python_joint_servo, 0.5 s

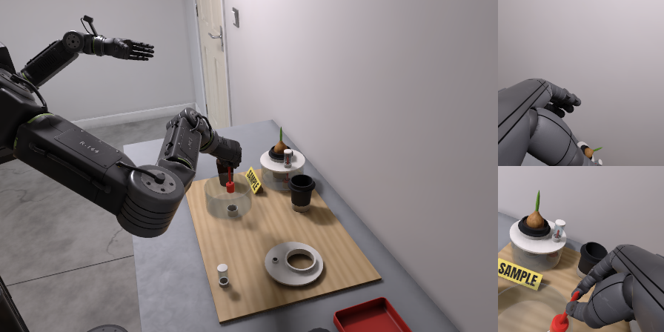R joints 41 55 -58 115 25 -69 96, 535 -218 190, 19 31 -93, 87 -50 1, 0, tips 13 32 104, 14 48 105, 5 37 60, -8 34 53, -18 33 48. L joints 11 49 2 119 79 -43 83, 528 218 418, 27 -96 -3, -93 -27 27, 81, tips 13 10 103, 18 -89 104, 3 -89 105, -11 -90 102, -24 -88 86. Torso joints 896. Base. Camera 22 -961 746, 52 67 -53, 77 -63 -4
right.servo_j([0.717, 0.961, -1.018, 2.007, 0.437, -1.206, 1.671])
right.gripper.move(0.000)
right.move_thumb(0.013, 0.032, 0.104)
right.move_index(0.014, 0.048, 0.105)
right.move_middle(0.005, 0.037, 0.060)
right.move_ring(-0.008, 0.034, 0.053)
right.move_little(-0.018, 0.033, 0.048)
left.servo_j([0.198, 0.851, 0.036, 2.080, 1.379, -0.759, 1.449])
left.gripper.move(0.081)
left.move_thumb(0.013, 0.010, 0.103)
left.move_index(0.018, -0.089, 0.104)
left.move_middle(0.003, -0.089, 0.105)
left.move_ring(-0.011, -0.090, 0.102)
left.move_little(-0.024, -0.088, 0.086)
torso.move(0.896)
base.move(0.000, 0.000, 0.000)

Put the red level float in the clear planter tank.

right.servo_j([0.715, 0.963, -1.045, 1.990, 0.421, -1.176, 1.688])
right.move_thumb(0.013, 0.034, 0.104)
right.move_index(0.014, 0.046, 0.105)
